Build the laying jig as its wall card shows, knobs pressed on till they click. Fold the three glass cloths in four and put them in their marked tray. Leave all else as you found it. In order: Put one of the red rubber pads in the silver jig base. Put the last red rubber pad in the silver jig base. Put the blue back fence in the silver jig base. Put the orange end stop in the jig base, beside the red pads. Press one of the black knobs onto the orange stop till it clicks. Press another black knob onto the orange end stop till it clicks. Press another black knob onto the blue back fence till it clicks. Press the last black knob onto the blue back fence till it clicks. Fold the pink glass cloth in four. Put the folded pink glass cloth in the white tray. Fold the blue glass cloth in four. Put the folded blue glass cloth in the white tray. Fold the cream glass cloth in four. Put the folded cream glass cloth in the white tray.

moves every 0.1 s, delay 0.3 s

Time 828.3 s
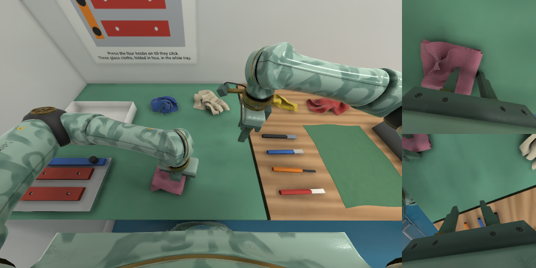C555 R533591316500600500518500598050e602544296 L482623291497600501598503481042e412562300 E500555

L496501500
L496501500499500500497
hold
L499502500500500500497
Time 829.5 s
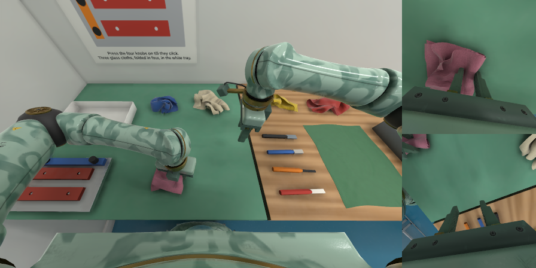C555 R533591316500600500518500598050e602544296 L480623291497600500598503481025e410562299 E500555

hold
L497502500500500500497
hold
L498502500500500500497
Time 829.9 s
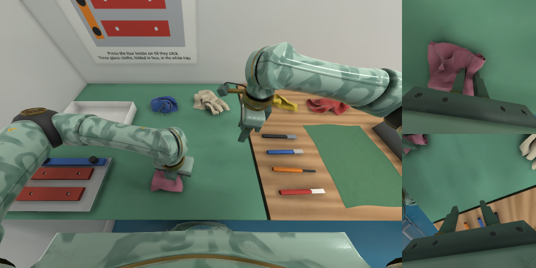C555 R533591316500600500518500598050e602544296 L478623291497600501598503480019e408562299 E500555

hold
L499502500500500500497
hold
hold
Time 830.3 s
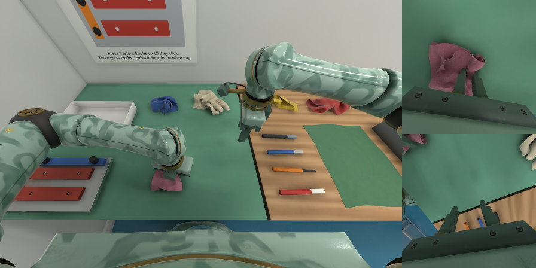C555 R533591316500600500518500598050e602544296 L478623291497600501598503481014e407562298 E500555

hold
L498497500
L497493501
L495488501499499499500
L494483501
L493480502500499499500
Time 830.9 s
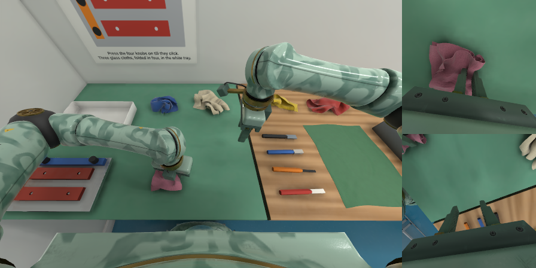C555 R533591316500600500518500598050e602544296 L478622291497600501598503481013e407561298 E500555

L493480503500499499500
L492482504
L491482503500499500500
L490482504500498500500
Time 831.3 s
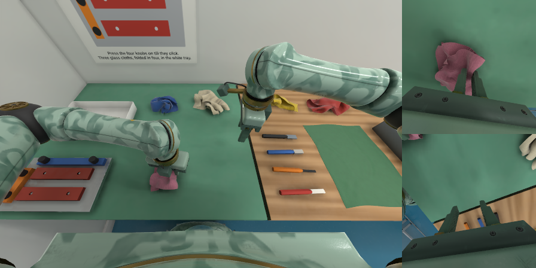C555 R533591316500600500518500598050e602544296 L475616292499600500598501482013e404556298 E500555

L490483505500498500500
L489484505500498500500
L489483505
L489484505500498500500
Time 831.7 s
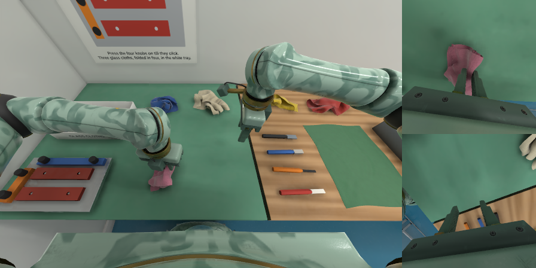C555 R533591316500600500518500598050e602544296 L472608294500600500599500484013e399550297 E500555

L488485506e489492493
L488486507499498500500
L487487509
L487489510500498501500
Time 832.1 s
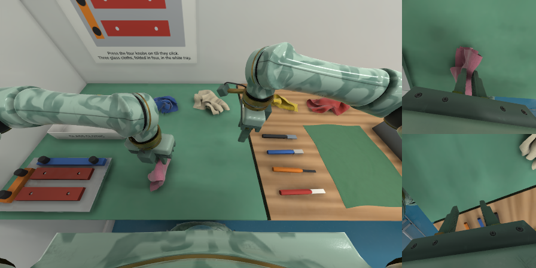C555 R533591316500600500518500598050e602544296 L468602296500600500599500486013e394544295 E500555

L487489510
L487490511500498500500
L486491512
L485492512500498500500
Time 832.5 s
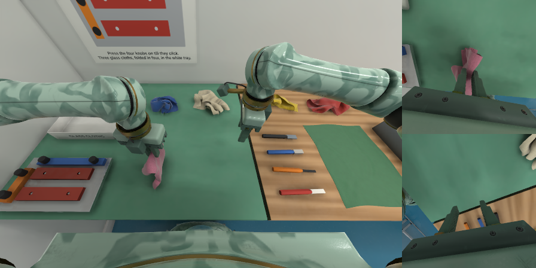C555 R533591316500600500518500598050e602544296 L462596300500600499599500489013e390541292 E500555

L486491512
L486491512500498500500
L486491512
L486491513501498501500
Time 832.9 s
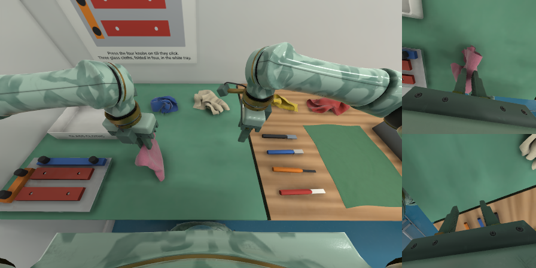C555 R533591316500600500518500598050e602544296 L456592305500600499600500491013e385539288 E500555

L486491512501498501500
L486492512500498500500
L486492512
L489493510500499500500
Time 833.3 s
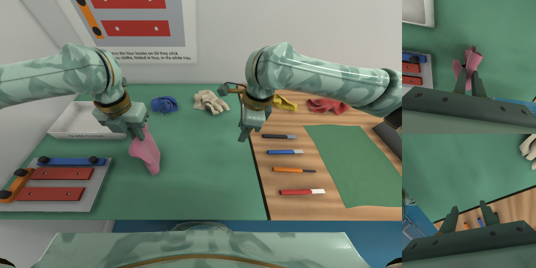C555 R533591316500600500518500598050e602544296 L450589311500600500600500493013e382537285 E500555

L492494507
L496497503
hold
hold
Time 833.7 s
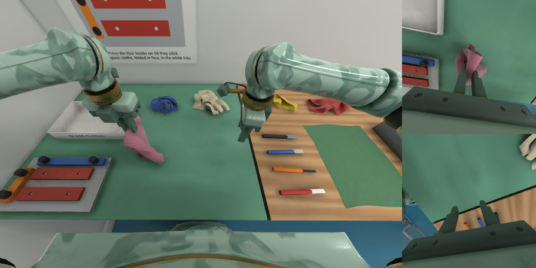C555 R533591316500600500518500598050e602544296 L444585316500600499600500496013e380535283 E500555

hold
hold
hold
L500499499500499500500
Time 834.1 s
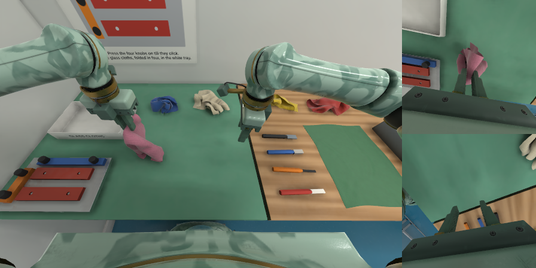C555 R533591316500600500518500598050e602544296 L443585316500600500600500496013e379535282 E500555

hold
hold
hold
L499497502
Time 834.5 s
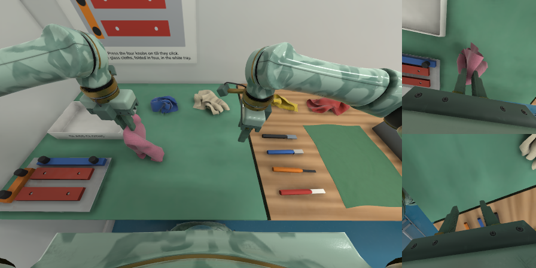C555 R533591316500600500518500598050e602544296 L443585316500600500600500496013e379535282 E500555

L497494504
L495490507
L493487508
L492486509500499500500
L492486509
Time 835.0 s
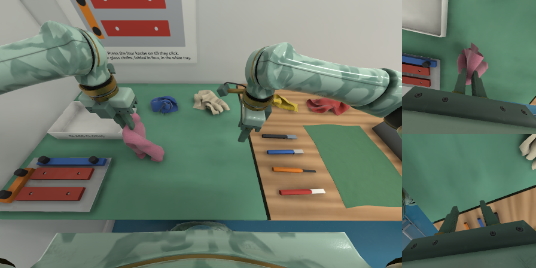C555 R533591316500600500518500598050e602544296 L443584317500600499600500497013e379534282 E500555

L492486509
L493487509500499500500
L492486510
L492486509501499500500
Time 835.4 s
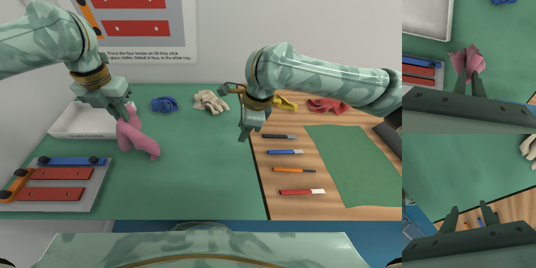C555 R533591316500600500518500598050e602544296 L439578321500600499600500498013e379532282 E500555

L492486509
L493487508500499501500
L494490507
L496492505
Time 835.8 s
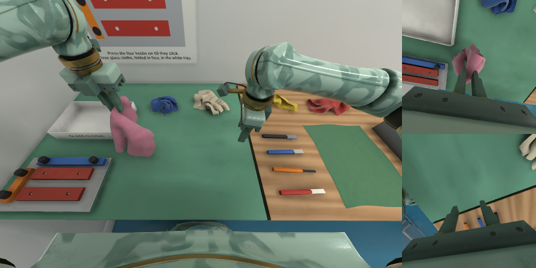C555 R533591316500600500518500598050e602544296 L436573325500600499600500499013e379529282 E500555

L498495503
hold
hold
hold
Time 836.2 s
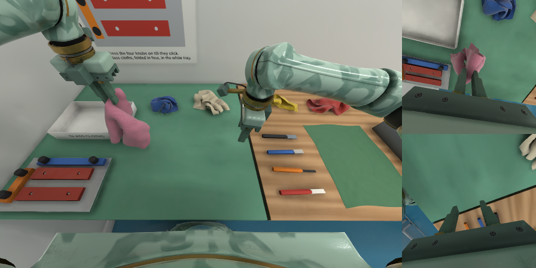C555 R533591316500600500518500598050e602544296 L433568328499600500600501500013e380527282 E500555

hold
hold
hold
hold
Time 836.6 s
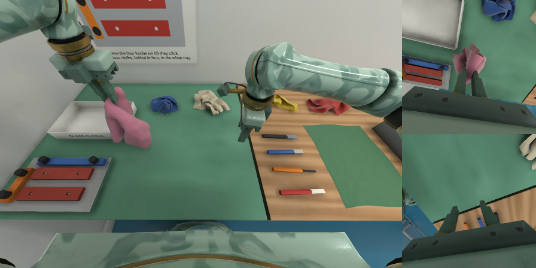C555 R533591316500600500518500598050e602544296 L433568329499600500600501500013e380526282 E500555

hold
hold
hold
hold
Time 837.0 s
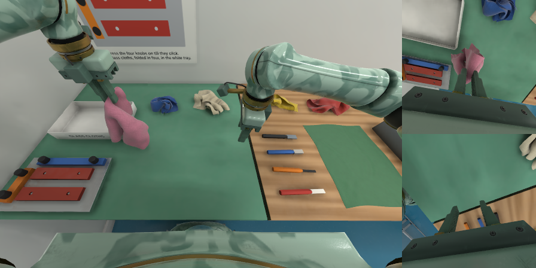C555 R533591316500600500518500598050e602544296 L433568329499600500600501500013e380526282 E500555

hold
hold
hold
hold
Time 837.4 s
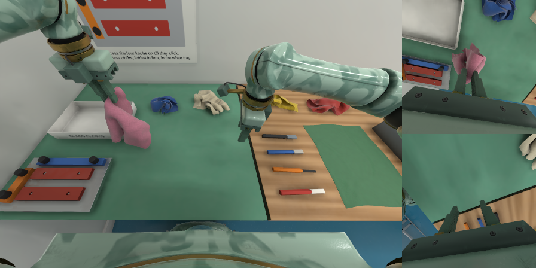C555 R533591316500600500518500598050e602544296 L433568329499600500600501500013e380526282 E500555

hold
L503500497
L507500494
L512501490
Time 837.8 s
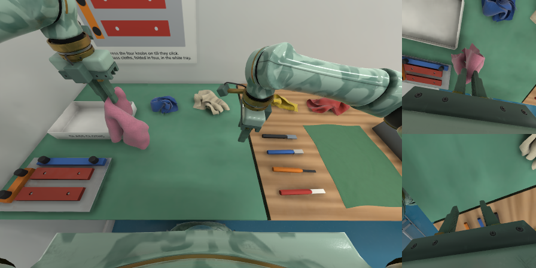C555 R533591316500600500518500598050e602544296 L433568329499600500600501500013e380526282 E500555

L516501488
L517501487500501499500e503503504
L517501487
L517501487
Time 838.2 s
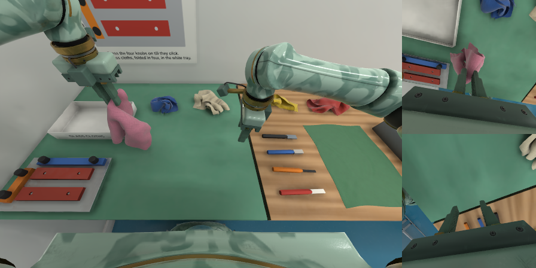C555 R533591316500600500518500598050e602544296 L437568326499600500600501500013e381526282 E500555

L517501487
L516501487
L516501488500501500500
L517501488
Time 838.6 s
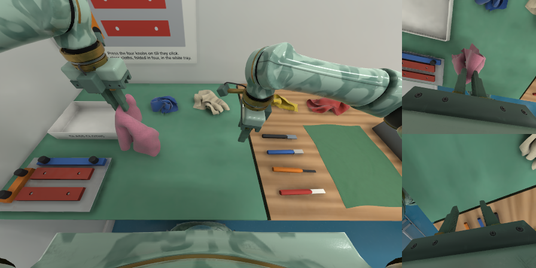C555 R533591316500600500518500598050e602544296 L444569321500600500600500499013e382526284 E500555

L517501487
L517501487
L516501487500501500500
L516502487
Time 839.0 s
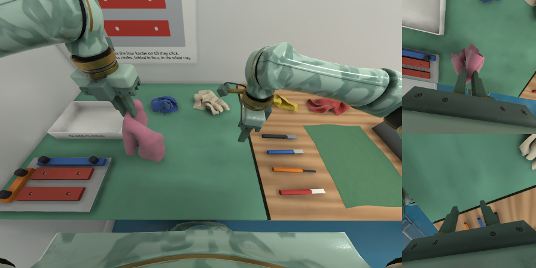C555 R533591316500600500518500598050e602544296 L451570316500600500600500498013e385525287 E500555

L516503488
L517504488
L517504489499501500500
L516505489
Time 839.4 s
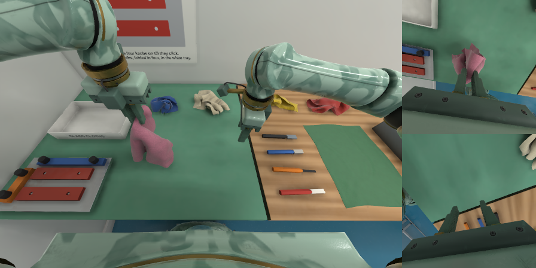C555 R533591316500600500518500598050e602544296 L458570311499600500600501497013e389523290 E500555

L516506489500501499500
L516507489
L516508489500501500500e513505510
L516508489e513505510
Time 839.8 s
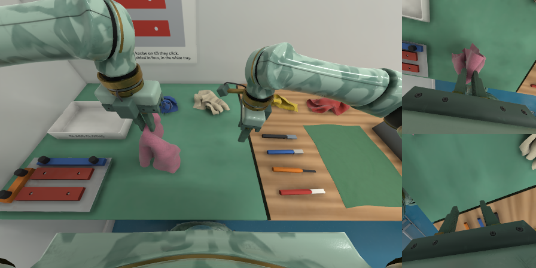C555 R533591316500600500518500598050e602544296 L465573306499600500600501496013e394522294 E500555

L516508490500501500500e513503509
L515507491e513503508
L514508493500501499500
L512509498
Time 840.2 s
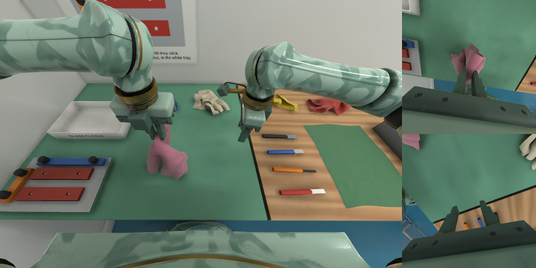C555 R533591316500600500518500598050e602544296 L472576301499600500600501495013e399524297 E500555

L510509503500501500500
L507509508
L506510512
L504511514
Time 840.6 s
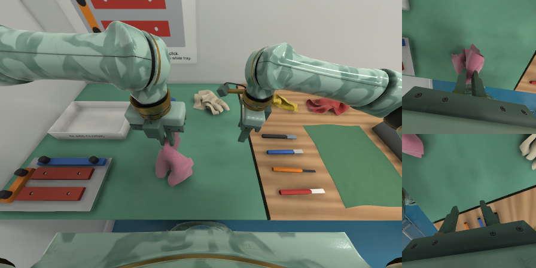C555 R533591316500600500518500598050e602544296 L477580300500600500600500494013e405526301 E500555

L504511516
L503510517
L503510517
L503511516
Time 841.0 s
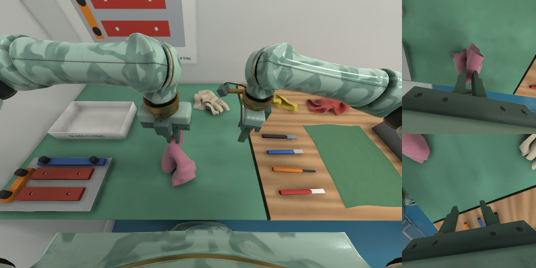C555 R533591316500600500518500598050e602544296 L480585305500600499600500493013e407530303 E500555

L503511516e503514502
L503511516
L503511517
L503511517
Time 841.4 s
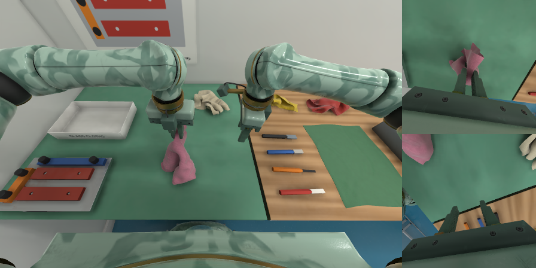C555 R533591316500600500518500598050e602544296 L481589312499600499600500493013e409534304 E500555

L503512516
L502511516
L502511516
L502511516
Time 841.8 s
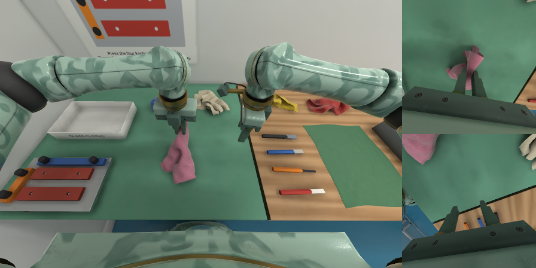C555 R533591316500600500518500598050e602544296 L482594319499600499600501493013e411539304 E500555

L502512516
L502512516
L502512516
L502512516
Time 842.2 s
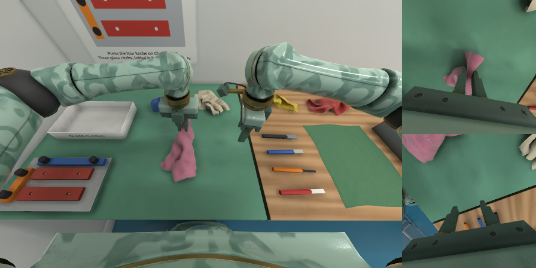C555 R533591316500600500518500598050e602544296 L483599327499600499600501493013e414543305 E500555

L502512516
L502512516
L502511516
L502511517e509512500
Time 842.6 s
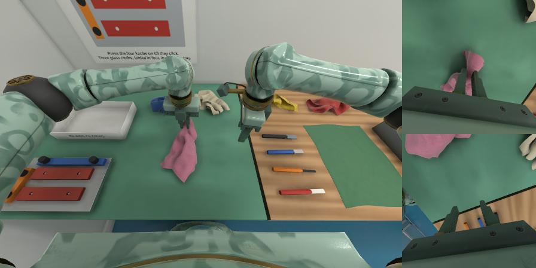C555 R533591316500600500518500598050e602544296 L484605334499600499600501493013e417547306 E500555

L502511517
L501511516
L501511516
L501511517501500499500
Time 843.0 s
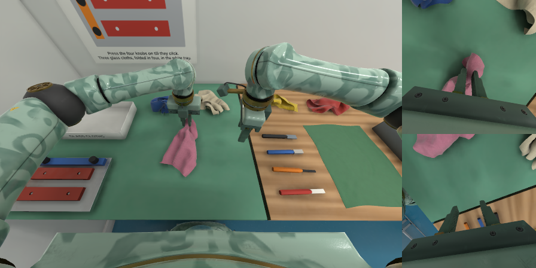C555 R533591316500600500518500598050e602544296 L485610341499600499600501493013e421551306 E500555

L502511516
L501509513
L501506509
L500503504
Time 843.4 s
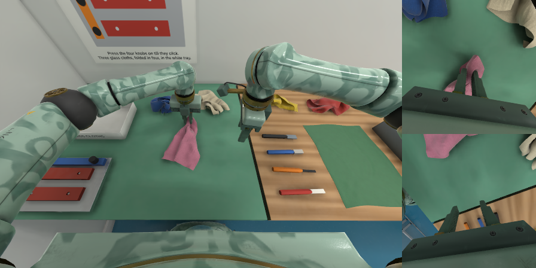C555 R533591316500600500518500598050e602544296 L485615348500600499600500493013e426555306 E500555

L500501501
hold
hold
hold
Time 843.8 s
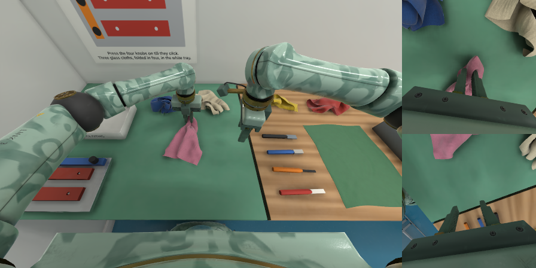C555 R533591316500600500518500598050e602544296 L486617351500600500600500493013e429556306 E500555

R500499499500500500497 L500499499500500500533
hold
hold
R500500500 L500500500
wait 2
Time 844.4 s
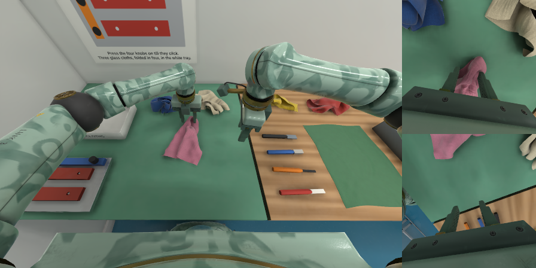C555 R533591316500600500518500598047e602544296 L486617351500600500600500493046e429556306 E500555

R498500498 L500495499500501500500
R495501497 L500489499500504500500
R491503496 L499483498500507500500
R488505494 L497478496500511500500
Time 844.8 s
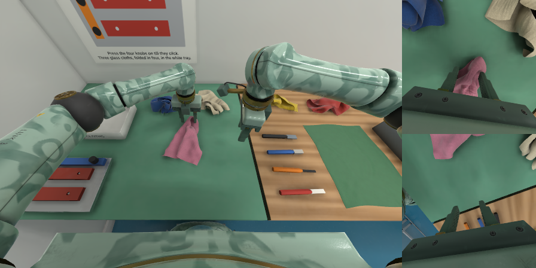C555 R533591316500600500518500598047e602544296 L486617351500600500600500493046e429556306 E500555

R485506493 L493479492500514500500
R484505493 L489486486500516500500
R484505493500501500500 L486491483500518500500
R484505494 L484493482500518500500
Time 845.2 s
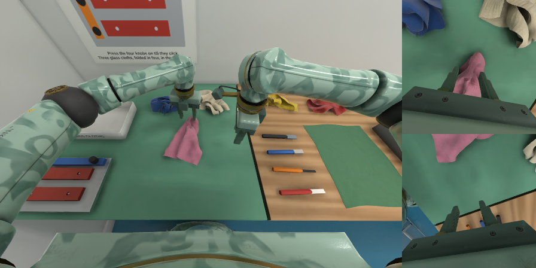C555 R529592314500600500518500598047e600544297 L485610350500600500598500480046e427553307 E500555

R484505494500501500500 L484493481500518501500
R484505494500501500500 L485494481500518501500
R484505494500501500500 L485494481499519500500
R484505495500501500500 L485495481499519500500
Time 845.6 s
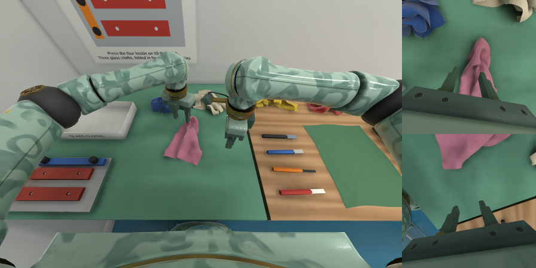C555 R523595312500600500519500598047e594545300 L479606343500600501590500456046e418552305 E500555

R484505495500501500500 L486496482499518500500
R484506495500501500500 L488497483500518500500
R484507496500501500500e485508504 L489499483500518500500
R484507497500502500500e485510503 L489500484500518501500
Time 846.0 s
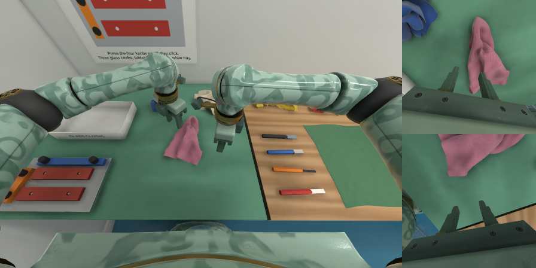C555 R517597310500600500520500598047e588546303 L473604337500600501577500436046e409552302 E500555

R484507497e486507503 L490501485499518501500
R485507497500501501500 L491501485499518500500
R485507498500501501500 L491502485499518500500
R484507498500502500500 L491502485500518500500
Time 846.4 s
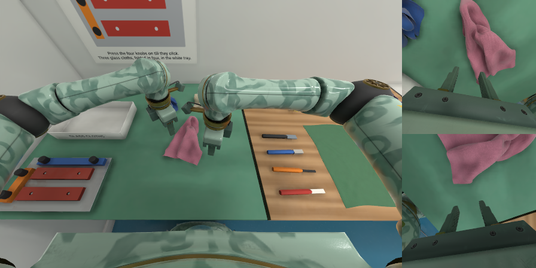C555 R509600308501600500523500597047e581549305 L468604329500600501555501416046e403553299 E500555

R484508498 L491502485500518500500e489508491
R484508498501502500500 L491502484500518500500e490509491
R486507499 L492502486500516501500
R490505499 L494501489500512501500
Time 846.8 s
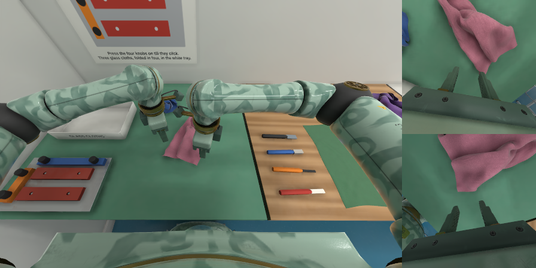C555 R502604308500600499525500597047e575551306 L464605323500600500531500405046e398555295 E500555

R494503499 L496501493500508500500
hold
hold
hold
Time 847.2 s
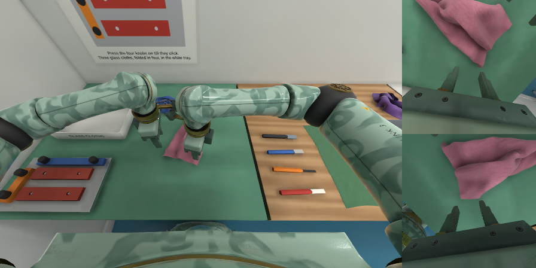C555 R497606307500600500526500597047e569553307 L461605318500600501510501401046e394557292 E500555

hold
hold
R499503499500501500500
R499508499500502500500
R498513499500503500500
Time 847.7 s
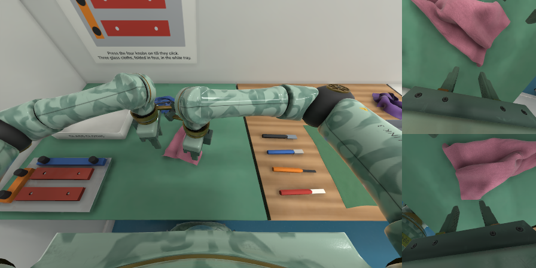C555 R497606307500600500526500597047e569553307 L461605317500600500508500400046e394558291 E500555

R498515499500504500500
R497517498500504500500
R497517498500504500500
R498517498500503500500e498516495
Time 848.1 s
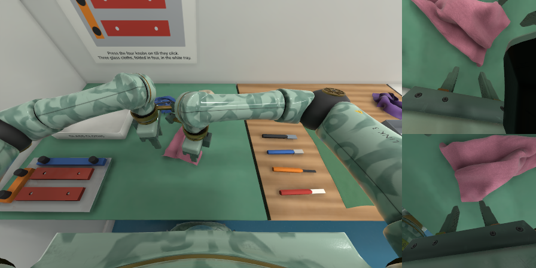C555 R496610307500600500528500596047e568555306 L461605317500600500509500400046e394558291 E500555

R498517499501502500500
R499514499
R499510499
R500505500
